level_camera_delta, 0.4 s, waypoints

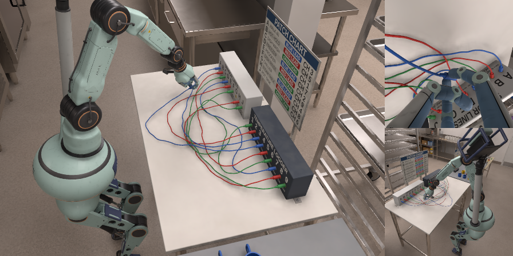R 0 962 1313, 32 90 30, 68 -44 59, 17, tips 0 28 101, 11 2 143, -11 1 143. Base. Camera 1037, 0 68 73, 100 0 0

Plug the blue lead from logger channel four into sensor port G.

R632499446500544500485t500500500i481498490m517498490
